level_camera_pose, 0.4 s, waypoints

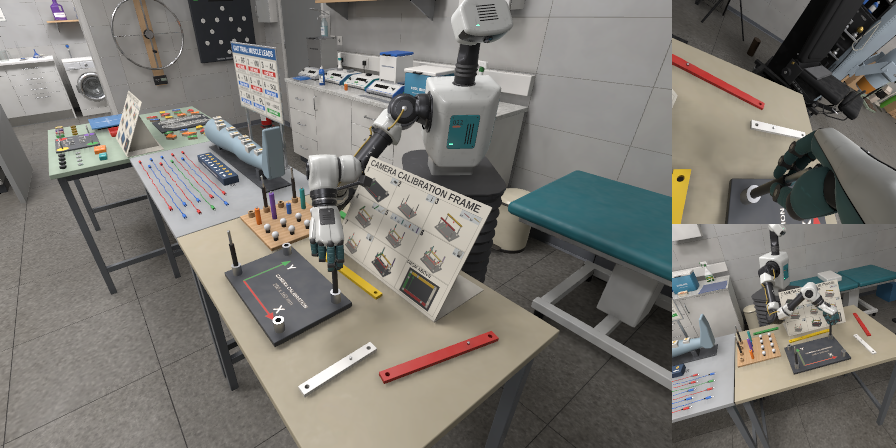R -22 530 702, -1 100 -1, 10 0 -99, 4, tips 17 40 124, 22 59 123, 4 59 122, -10 40 66, -21 39 60. Base. Camera 1466, -2 52 86, 100 4 0
R494633426499600499510500401004t500500500i500500500m500500500r500500500l500500500 B500500500

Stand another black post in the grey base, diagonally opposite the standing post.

R494635426499600499510499401000t500514494i499493497m501493496r499500499
